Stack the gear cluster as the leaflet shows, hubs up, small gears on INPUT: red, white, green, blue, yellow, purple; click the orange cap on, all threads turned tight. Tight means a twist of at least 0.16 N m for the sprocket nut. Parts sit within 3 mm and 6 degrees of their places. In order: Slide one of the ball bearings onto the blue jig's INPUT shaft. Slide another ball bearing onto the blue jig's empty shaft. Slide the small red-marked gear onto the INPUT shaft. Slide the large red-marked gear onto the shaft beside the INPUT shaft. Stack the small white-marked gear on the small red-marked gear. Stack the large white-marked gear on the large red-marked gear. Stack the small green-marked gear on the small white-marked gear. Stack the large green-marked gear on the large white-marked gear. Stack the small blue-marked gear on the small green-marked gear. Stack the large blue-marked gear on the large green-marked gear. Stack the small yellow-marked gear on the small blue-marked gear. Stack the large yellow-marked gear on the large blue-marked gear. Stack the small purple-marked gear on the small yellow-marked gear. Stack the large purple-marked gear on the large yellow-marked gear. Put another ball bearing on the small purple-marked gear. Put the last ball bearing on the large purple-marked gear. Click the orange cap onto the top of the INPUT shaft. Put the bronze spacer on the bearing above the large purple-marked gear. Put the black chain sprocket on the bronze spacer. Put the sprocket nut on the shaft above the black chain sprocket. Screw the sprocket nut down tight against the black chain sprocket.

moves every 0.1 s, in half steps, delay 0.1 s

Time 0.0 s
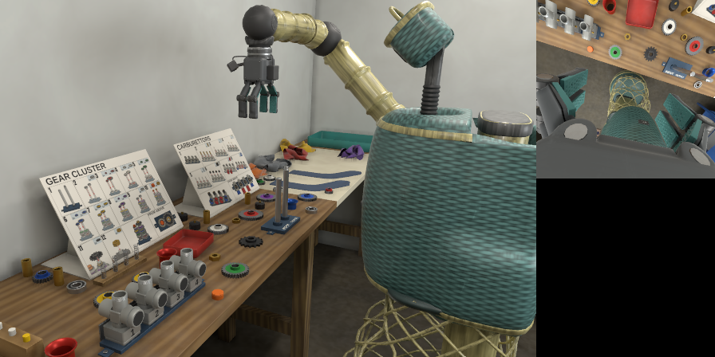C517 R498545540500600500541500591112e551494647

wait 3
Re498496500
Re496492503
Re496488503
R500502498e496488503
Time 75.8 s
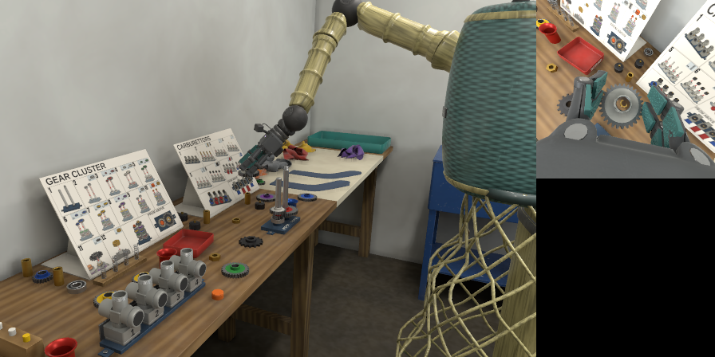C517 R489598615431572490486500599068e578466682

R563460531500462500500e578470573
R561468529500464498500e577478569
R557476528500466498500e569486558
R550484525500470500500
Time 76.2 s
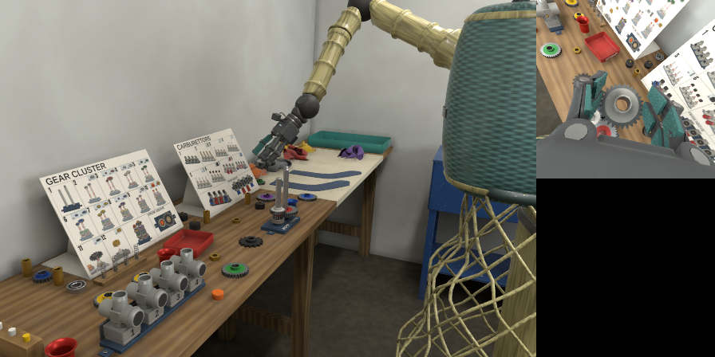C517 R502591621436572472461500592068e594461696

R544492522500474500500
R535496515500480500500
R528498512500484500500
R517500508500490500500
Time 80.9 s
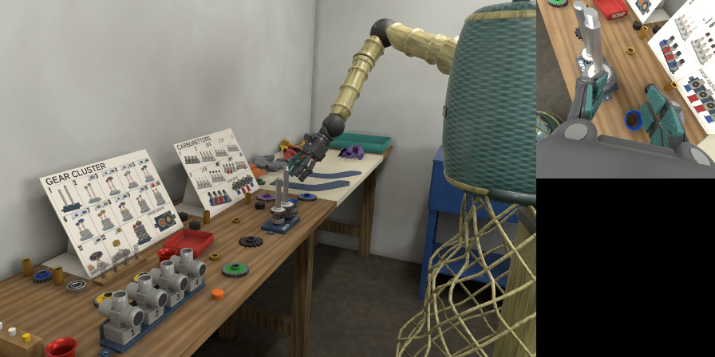C517 R527614652436572473462500592063e622485725

R459502603500534500500e517500508
R459502603502534500500e511500504
R459502603502534500500e504500501
R459502603502534500500e500498500
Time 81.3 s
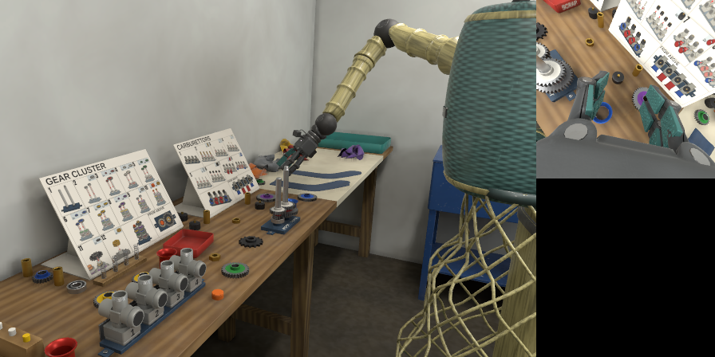C517 R519615674432572490486500599063e625485726

R459502603502534500500
R459502601502534500500
R459502601500534500500
R461502601500534500500
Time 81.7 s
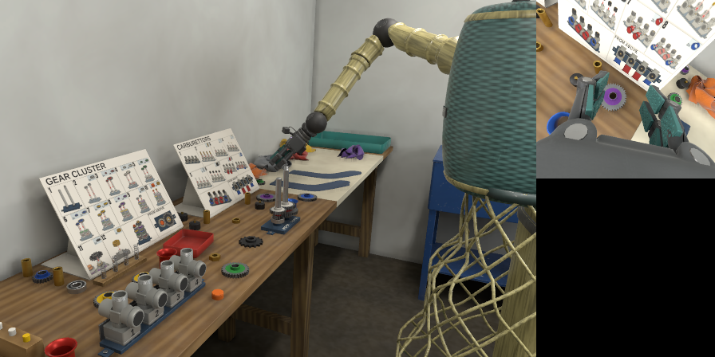C517 R510616697432573507511501599063e622484725

R461500601502534500500e474500488
R461500601502534500500e470504486
R461502603502534500500e463500481
R459502601502534500500
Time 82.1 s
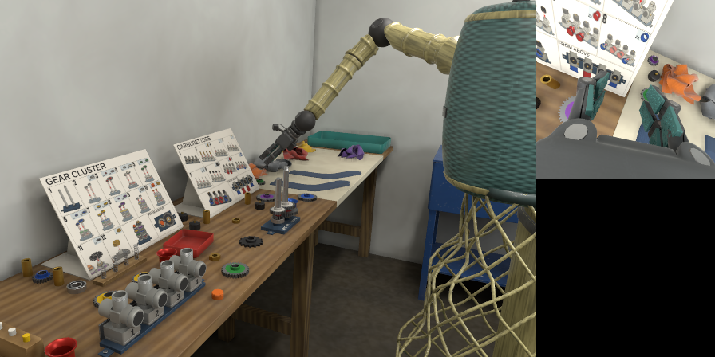C517 R501616720436573524535500594063e616484722

R460504599502532500500
R465514588502530500500
R471530573502526500500
R481554547502518500500
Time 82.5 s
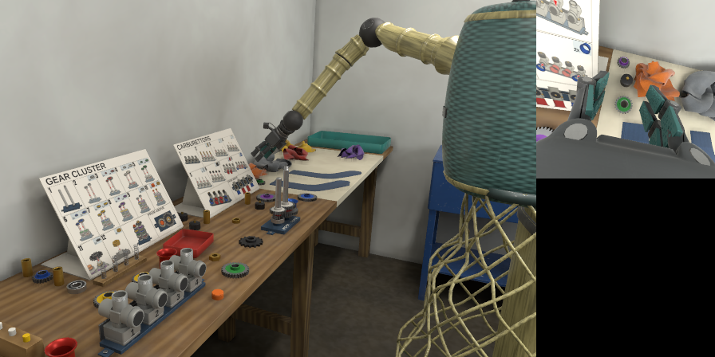C517 R494620739442573538555500584063e605486716

R490572526500510500500e476568500
R497572509e491568507
R502558500e493554505
R501538496e494538503
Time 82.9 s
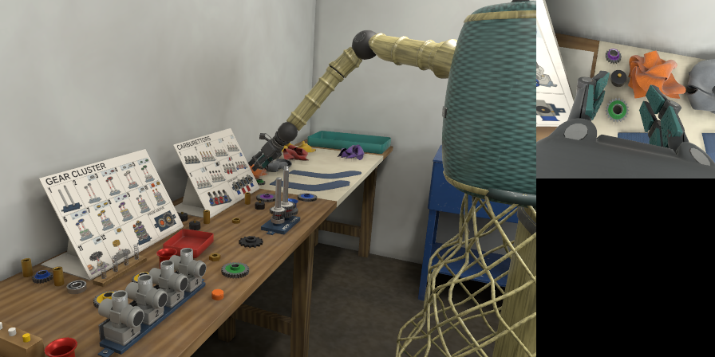C517 R492634743444573540559500581063e601499716

R499520494e496522501
R501508496e498510500
R502502498e500502500
Re500500500
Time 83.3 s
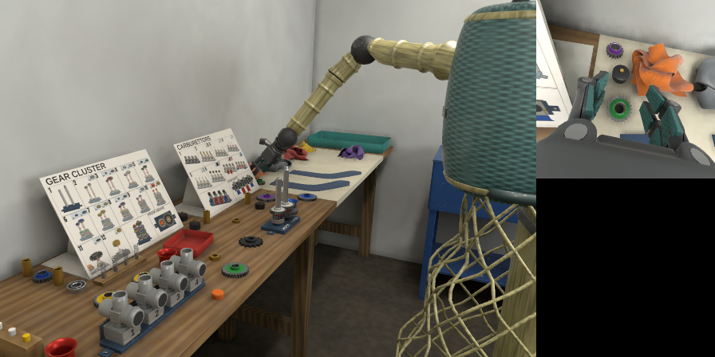C517 R492637743444573540559500581063e600502716

R500500498
R500500498
hold
hold
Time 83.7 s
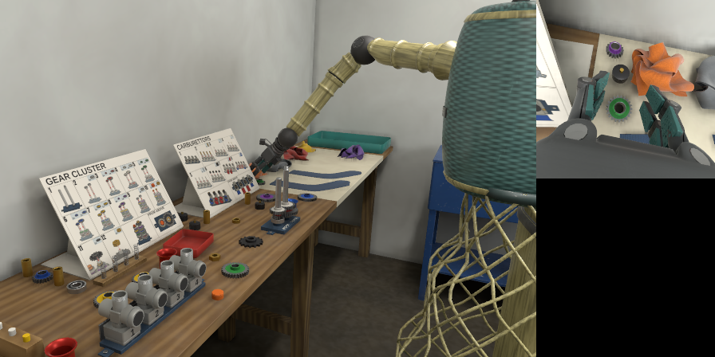C517 R492637743444573540559500581063e600502716

R502508498502500502500
R502518498
R500532500
R498538500
R502536498
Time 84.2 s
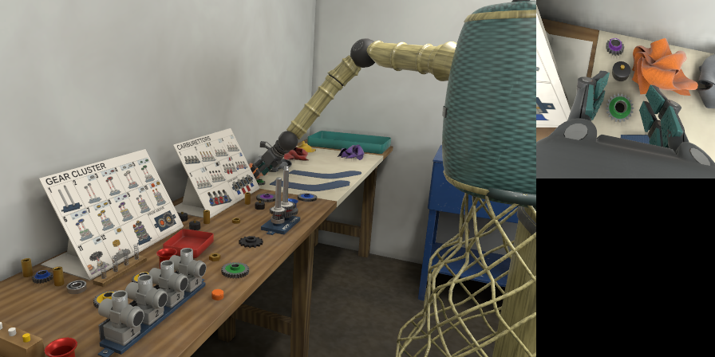C517 R492642743444572541559500581063e599508716

R502524498
R500512498500498502500
R500504498500496500460
R502500498500500500460
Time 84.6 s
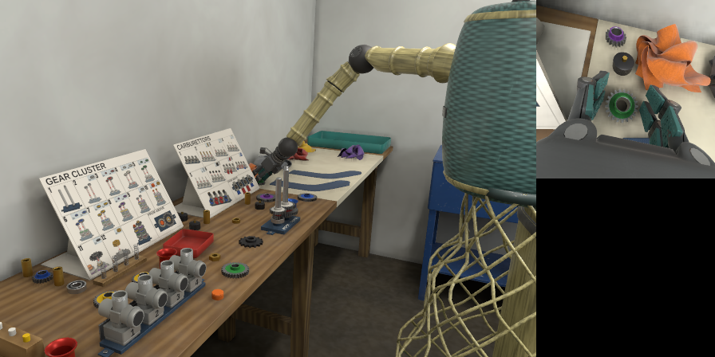C517 R492647743443572540558500582063e599511716

R500498498500502500460
R502500498500502500460
R500500498500502500490
R500500498500500500490
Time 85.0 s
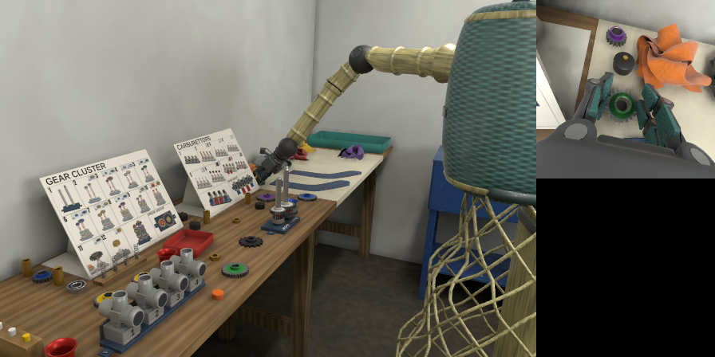C517 R492647743443572541559500581048e598511716

R500500498500500500490
hold
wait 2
R500486500
R500470500
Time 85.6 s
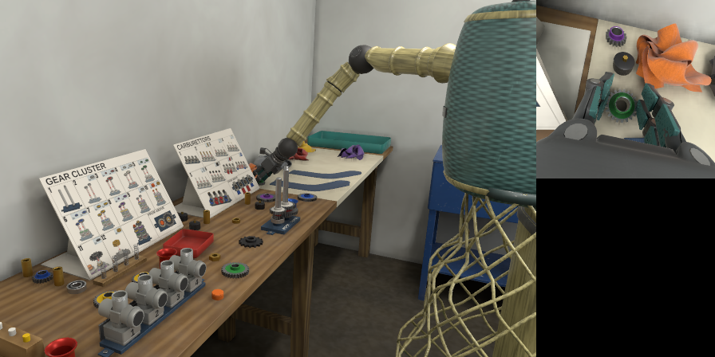C517 R493647743444572541559500581048e599510716

R500442498
R501418496e517436506
R504402487e521420503
R503400477e518416497
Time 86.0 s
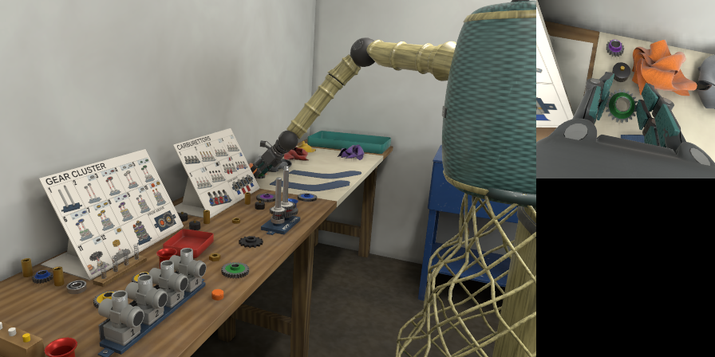C517 R493634743443572541559500581048e602498717

R504414471e513428494
R505436463502502500500e509444493
R510452444502504500500e505456491
R513462423e500462490
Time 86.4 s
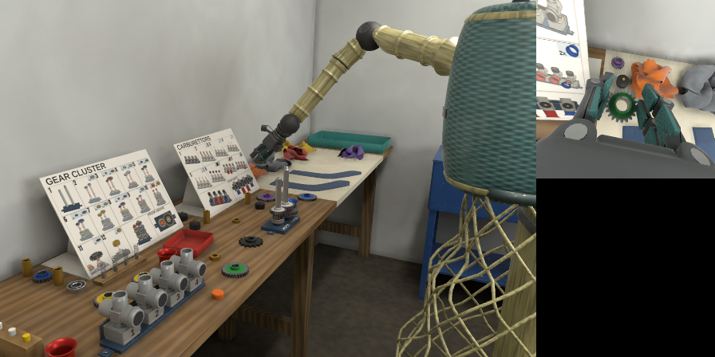C517 R494618735444571542559500581048e605485715

R515468409500504500500e496466486
R515468399500504500500e491468483
R516470394500504498500e487470480
R517470396500504498500
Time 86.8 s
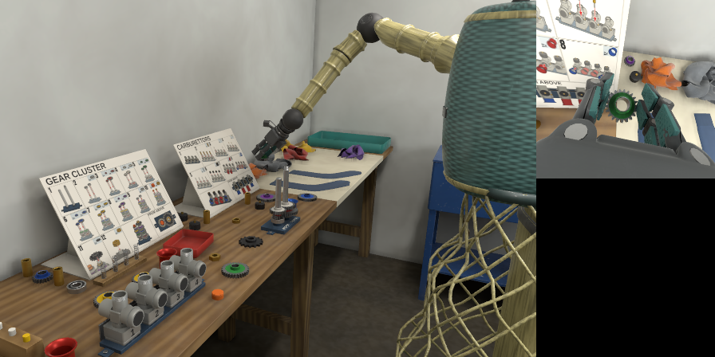C517 R497611716445571543562500579048e603478712

R517472396500504500500
R516472394500504500500
R516470394500504500500e473476470
R516470394500504500500e473478470
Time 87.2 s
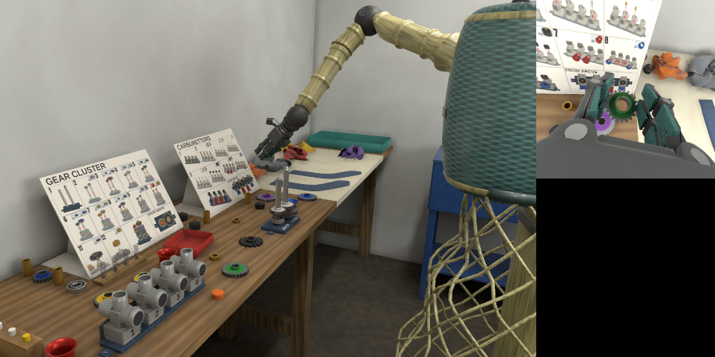C517 R501605694446571545564500577048e598472706

R517472396500504500500e468478464
R517472396500504500500e465478459
R514472395498504500500e463478455
R517472396500504498500e463478453
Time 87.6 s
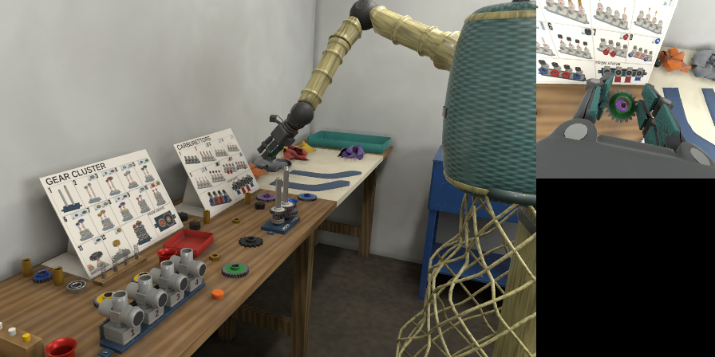C517 R505599671448571547566500575048e591467698

R517470396500504498500
R517472398500504500500
R517472398500504500500
R517474396500504500500e461484441
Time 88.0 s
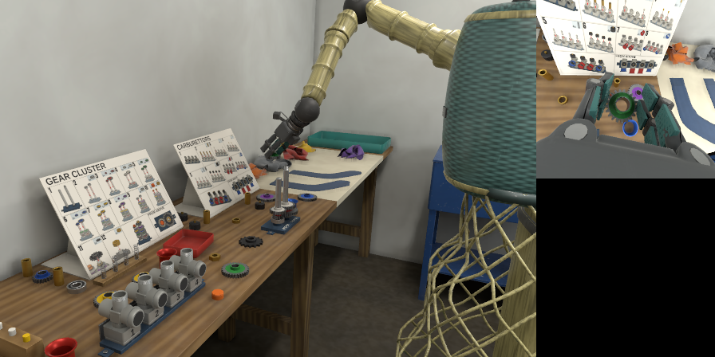C517 R508593649449572548568499573048e583462685

R515478399500504500500e461492443
R514484407500504500500
R514492419
R512498429500502500500
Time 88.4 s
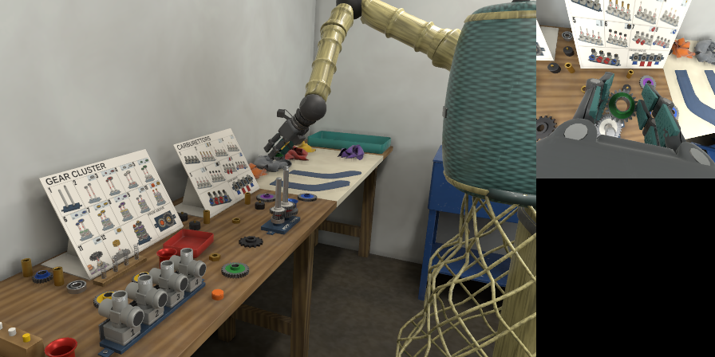C517 R511589628451571550571499571048e574461673

R509500442
R508504456500502500500
R504506473
R502506488
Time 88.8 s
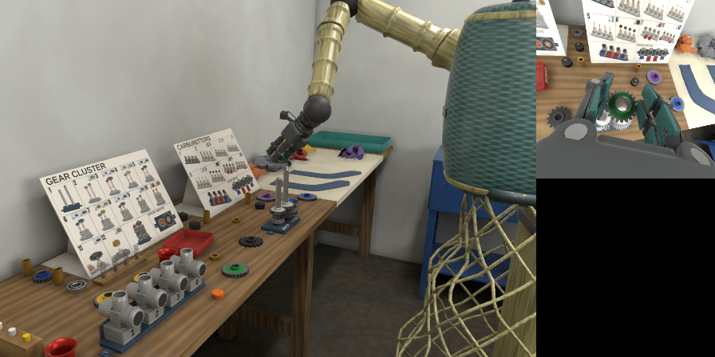C517 R513589617451571551572499570048e569461665

R501502496
R502500498
hold
hold
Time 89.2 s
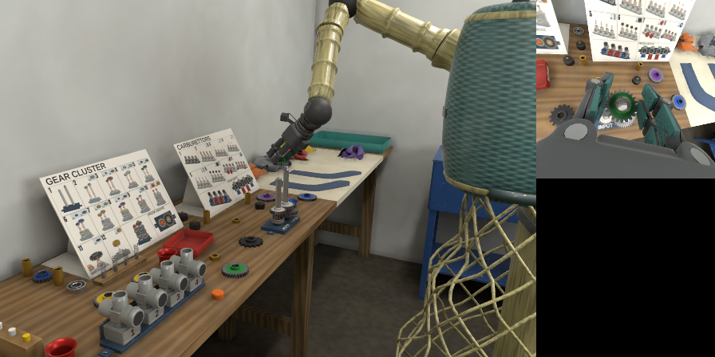C517 R514590616451571550572500570048e569462664

hold
R499506492498500500500
R497514482
R494528473e477528481
R493538467500502498500e470538476
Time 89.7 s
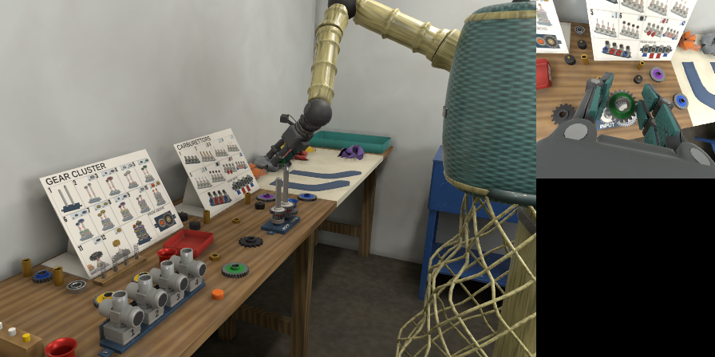C517 R513592613451572550572500570048e566465662

R494540477
R499534490
R502526498
R502522500
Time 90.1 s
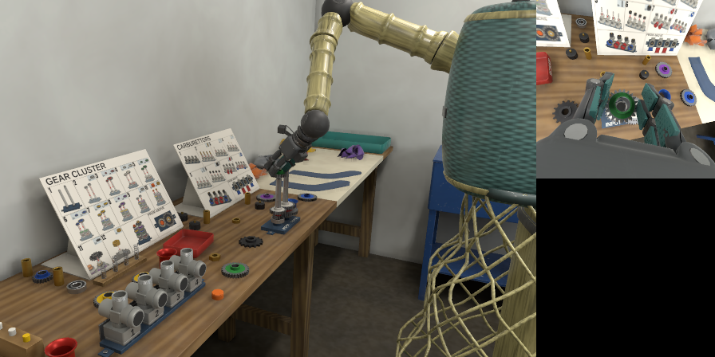C517 R512601609452572550572500569048e562471658

R500530500
R502544498
R502560498
R502572498e479560493
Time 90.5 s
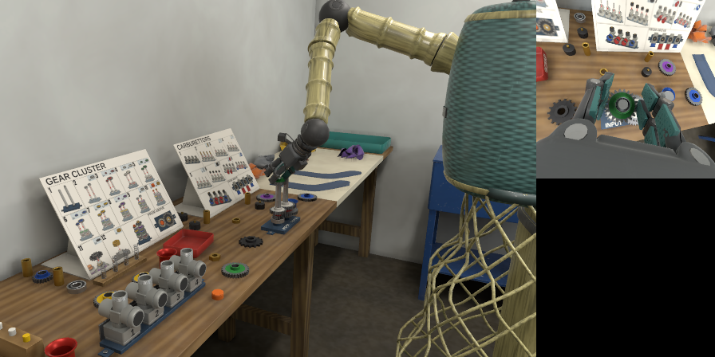C517 R512609610452572551572499569048e558478656

R502574498498498500500
R502568498
R502548498
R502528498
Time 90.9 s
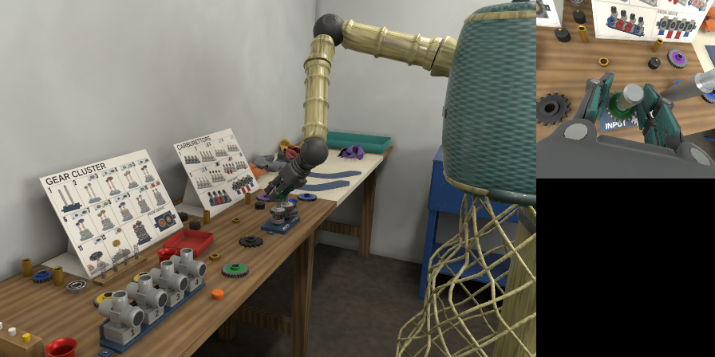C517 R512624610452572550572500570048e555490654

R502512498
R502504498500502500510
R500500498500502500508
R500500498
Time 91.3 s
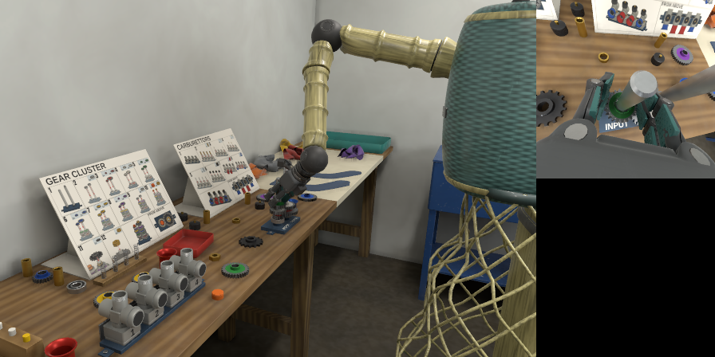C517 R512627610452572550572500569048e554492654

hold
hold
hold
hold
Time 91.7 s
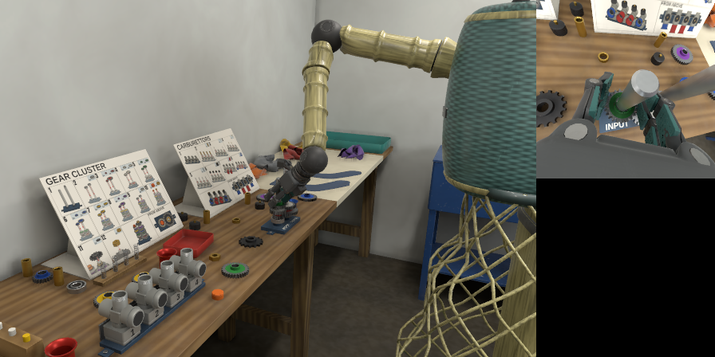C517 R512627610452572550572500569057e554492654

hold
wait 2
R509492493
R518480483
R530462469
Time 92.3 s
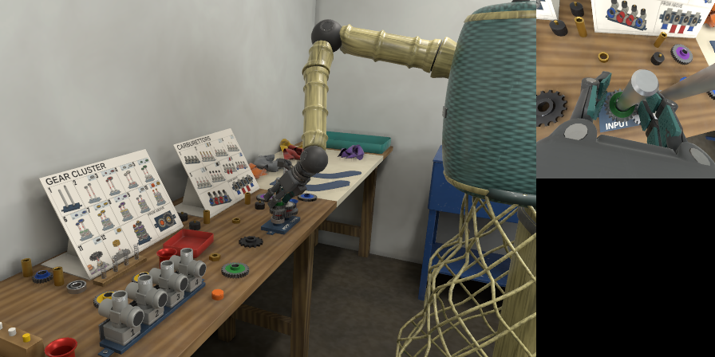C517 R513626609452572550572500569056e554490653

R540446456e502466486
R542440445500496500500e503462479
R535444440500494500500e500464472
R514466431500486500500e494478458
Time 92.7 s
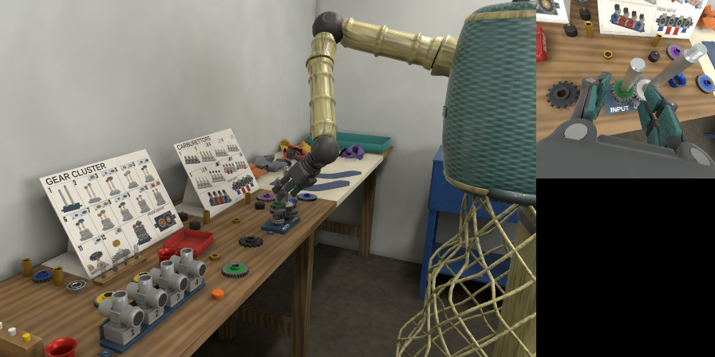C517 R521615598451572549571500571056e554482649

R487492425502478500531e486492449
R464520421502470498500e482512446
R449532415500464500500e480522448
R444538413498462500500e481530452
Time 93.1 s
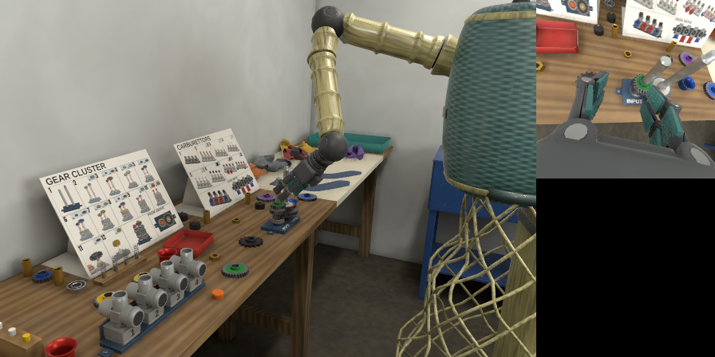C517 R517614582443572540557499582086e551484637

R445538415498462500500e483532456
R447538415500460500500
R445540415500460500500
R444540413498460500500
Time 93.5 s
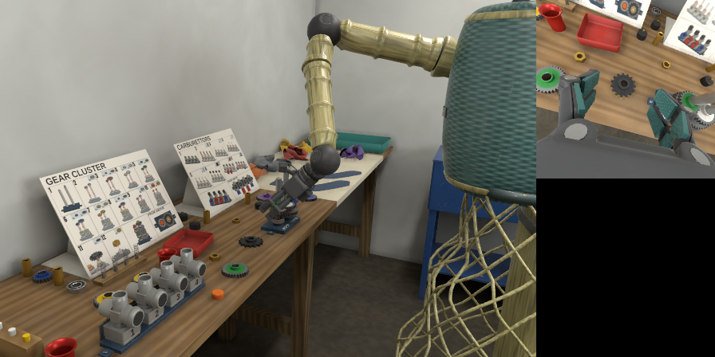C517 R505623564435572523532499595087e547490626

R444538413498460500500e490536461
R445538415498460500500e491538465
R447538417498462500500e491540467
R450534421498464500500
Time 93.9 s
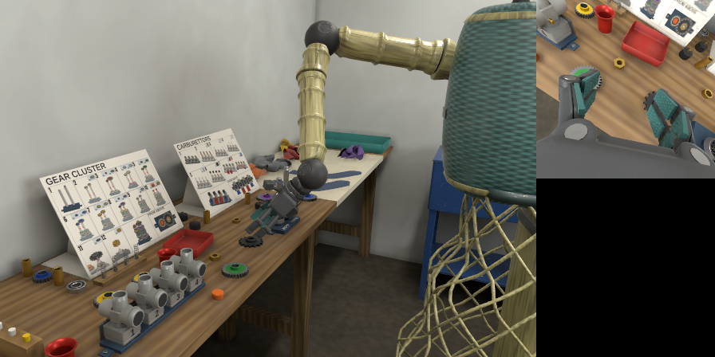C517 R493631545431573503504499600087e545498617

R453534428498466500500
R461526441498472502500
R471520454498478500500
R481514470498484500500
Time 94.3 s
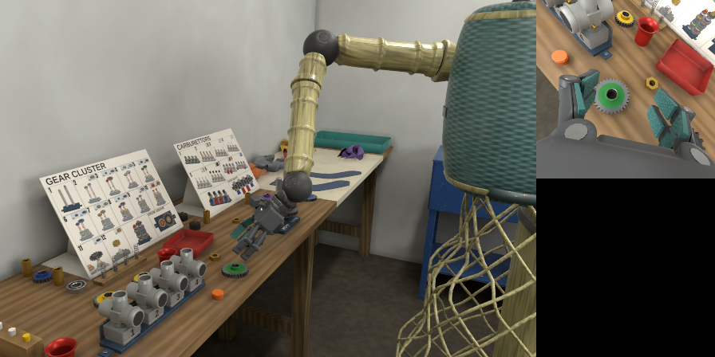C517 R484638530432572487481499598087e544504609

R490506485
R495502493500496500500
R497502496
hold
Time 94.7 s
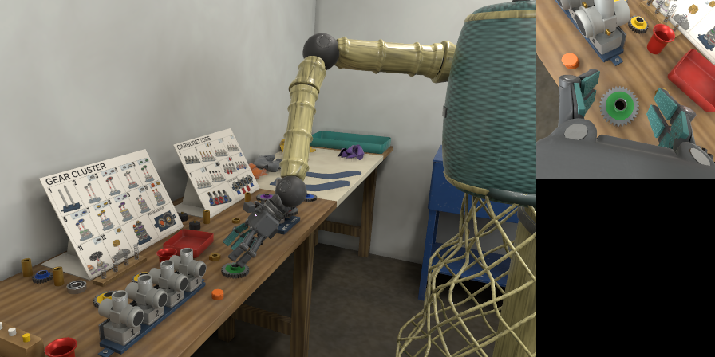C517 R481639527433572483476500597087e544505608

hold
hold
hold
R496506501
R494512499
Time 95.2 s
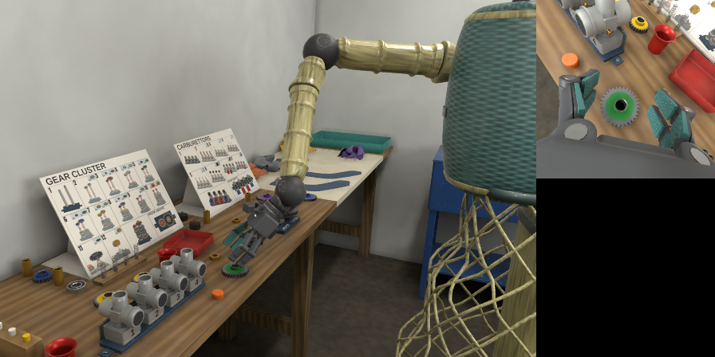C517 R481640527433572483476500597087e544505608

R494524499
R496532499e498536502
R498528500498500502500e499532504
R500518500e499524506
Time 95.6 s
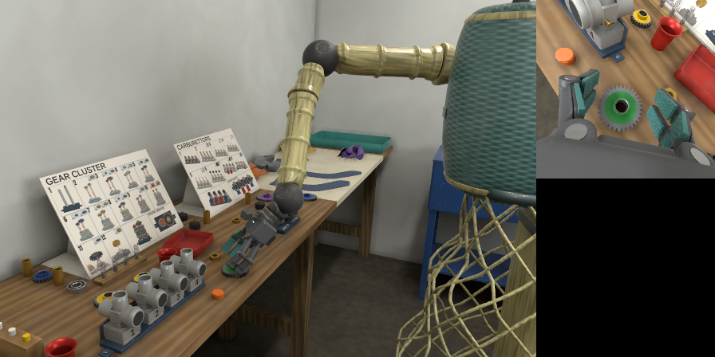C517 R480646527433572483476500597087e544511608

R500510500500498500500
R502506500500496500460
R500502500500498500460
R500500500500502500460
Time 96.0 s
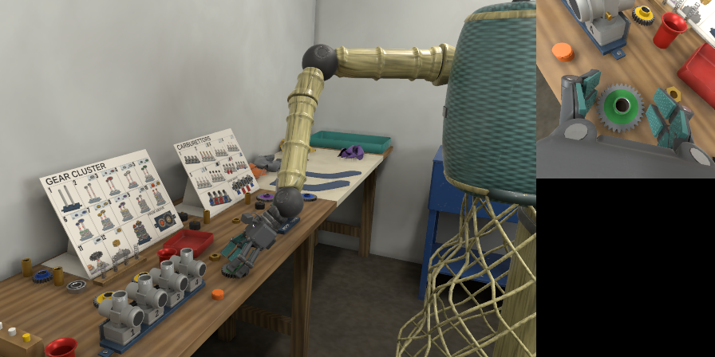C517 R480647527433572482474500597073e544513609

R500500500500504500490
R500500498500502500490
R500500498500500500490
R500500500
hold
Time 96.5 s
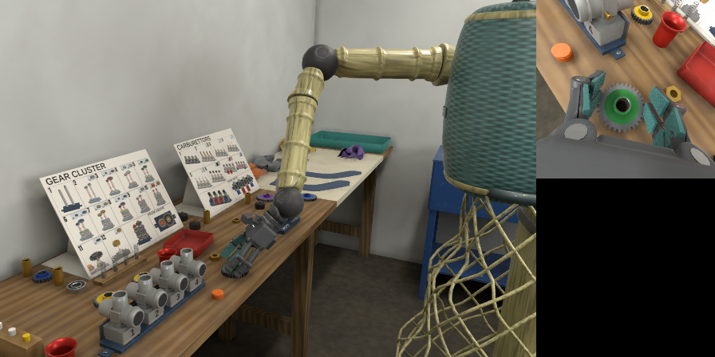C517 R480647527433572483475500597072e544513608

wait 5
R500488502
R501472510
R506450527500498500500
R515434548500494500500
R523432571500492500500e510434581
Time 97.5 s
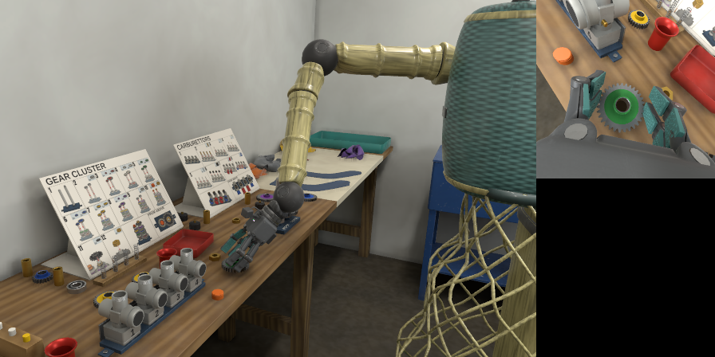C517 R481640531433572482474500597072e545504614

R527436585500492500500
R528440591500490500500
R528440591500490500500
R528438591500492500500e535436596
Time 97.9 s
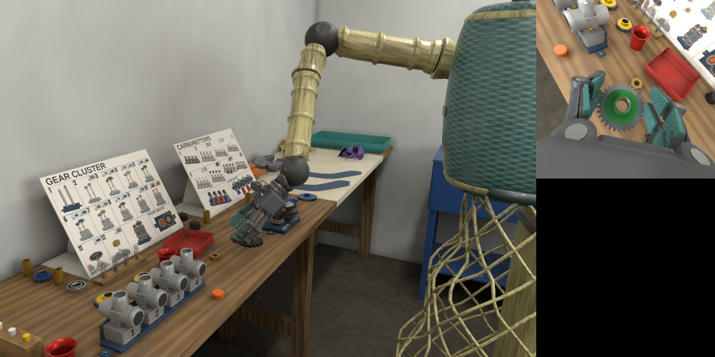C517 R487627549434572478468500595072e549490635

R528438591500492500500e539442595
R526438591500490500500e545442594
R526438591500490500500e551442594
R528442591502490500500e556444589
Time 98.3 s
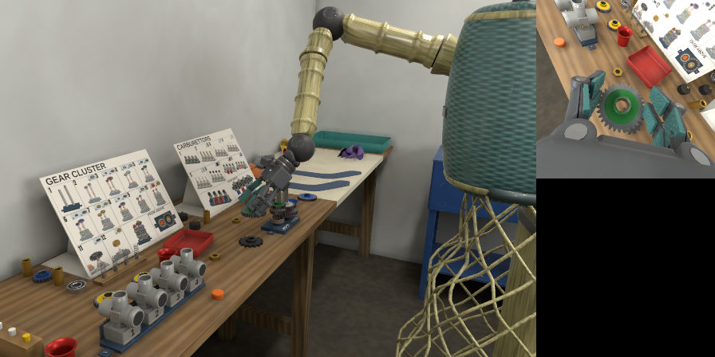C517 R493614568436572473462500592072e558477655

R528440591502490500500
R528438591500490500500
R528440591500492500500
R528442593500492500500
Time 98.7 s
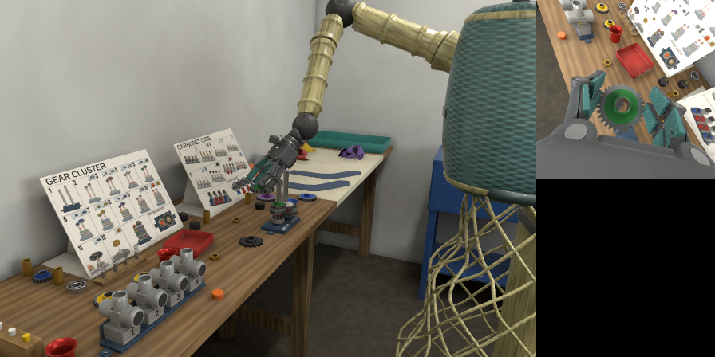C517 R499601588438572469455500589072e573465674

R528446593500490500500
R528456595500490500500e583470581
R528468593500490500500e581484579
R525484585500492500500e571496570
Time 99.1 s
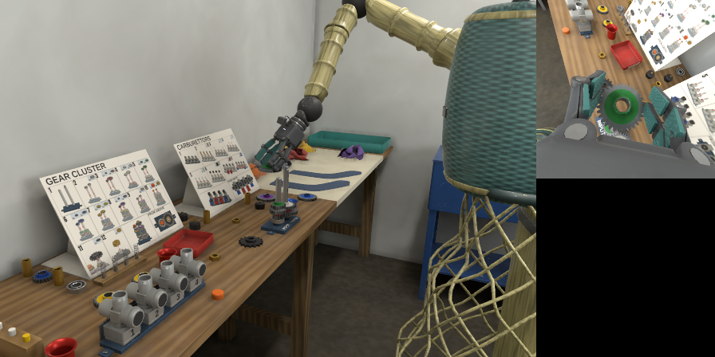C517 R505591608440572464449500586072e590458691

R523494575502494500500e559504556
R519498558502494500500e547506543
R515500544e535506533
R508500527500498500500e521504519
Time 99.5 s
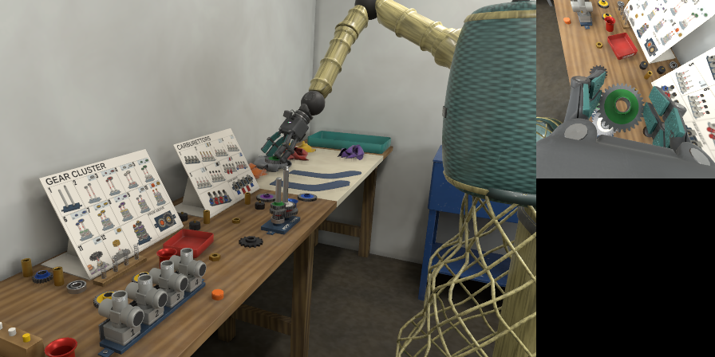C517 R510590623442572462445500583072e601460702

R504498516500498500500
R503498508
hold
hold
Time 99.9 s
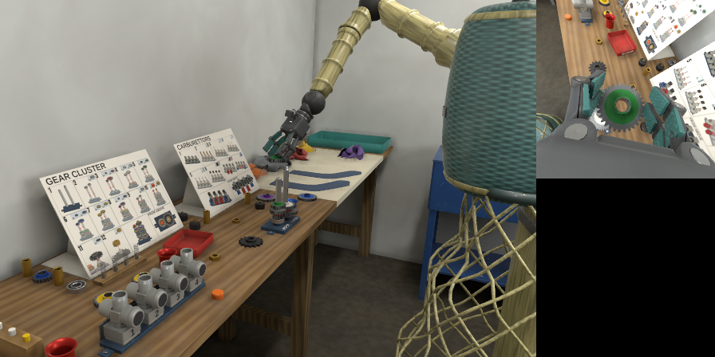C517 R511590626442572461444500583072e603460704

R500498500
hold
hold
hold
hold
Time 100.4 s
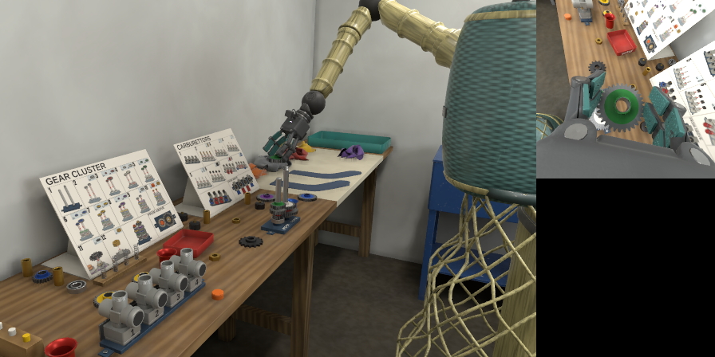C517 R511590626442572461444500583072e603460704

hold
R502498498
R501496496
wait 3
R511498494
